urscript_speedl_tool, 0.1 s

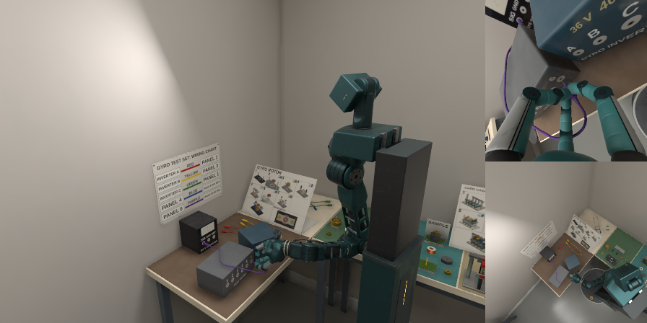R 28 803 1074, -64 69 33, 61 72 -32, 0, tips 0 0 143, 10 6 150, -10 6 149. Base. Camera 867, -1 31 95, 100 4 0

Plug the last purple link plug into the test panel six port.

speedl(in_tool([-0.001, -0.011, 0.018, 0.00, 0.00, 0.00]), a=5)
rq_move(214)
set_thumb([0.000, 0.000, 0.000])
set_index([0.000, 0.000, 0.000])
set_middle([0.000, 0.000, 0.000])
set_base([0.000, 0.000, 0.00])
